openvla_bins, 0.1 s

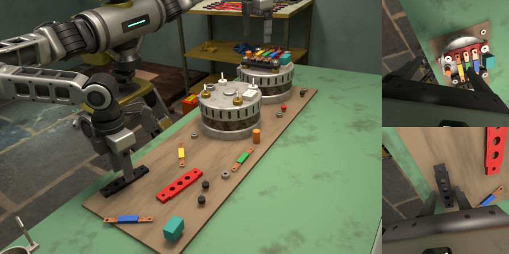R -160 104 742, 10 85 52, 68 32 -66, 44. L 220 -308 1058, 10 85 51, 39 44 -81, 110. Base. Camera 1338, -10 -85 -52

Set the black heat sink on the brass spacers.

128 132 131 127 129 128 102 128 128 128 128 128 128 255 128 128 128
